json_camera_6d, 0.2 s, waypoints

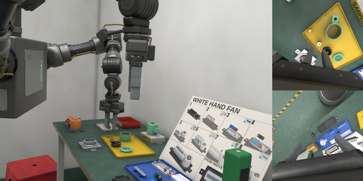R -7 0 627, -6 99 13, -7 -14 99, 110. L -120 170 1195, -7 99 13, 87 12 -47, 28. Camera 414, 6 -99 -13
{"right": {"position": [-0.007, 0.000, 0.627], "rotation": [-0.996, -0.050, -0.076, -0.069, -0.135, 0.988], "gripper": 0.110}, "left": {"position": [-0.120, 0.170, 1.195], "rotation": [0.482, -0.082, 0.872, 0.873, 0.120, -0.472], "gripper": 0.028}}

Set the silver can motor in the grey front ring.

{"right": {"position": [-0.007, 0.001, 0.627], "rotation": [-0.996, -0.051, -0.076, -0.068, -0.135, 0.988], "gripper": 0.110}, "left": {"position": [-0.114, 0.181, 1.202], "rotation": [0.525, -0.080, 0.847, 0.849, 0.116, -0.515], "gripper": 0.028}}
